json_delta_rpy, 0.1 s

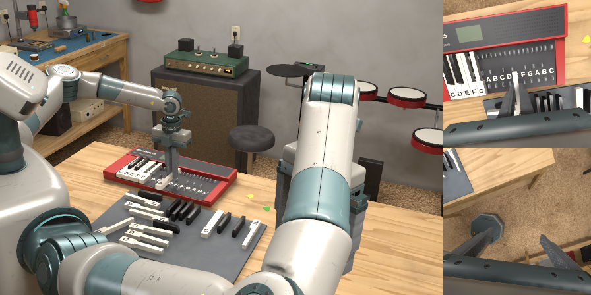R 387 -479 1272, 0 0 -100, 0 -100 0, 128. L 665 360 943, 0 -1 -100, 45 -89 1, 11. Base. Camera -162 -900 1776, 57 69 -44, 78 -63 2

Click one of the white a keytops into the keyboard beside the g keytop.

{"left": {"position": {"x": 3.9, "y": 21.3, "z": -0.9}, "grip": 0.00}}
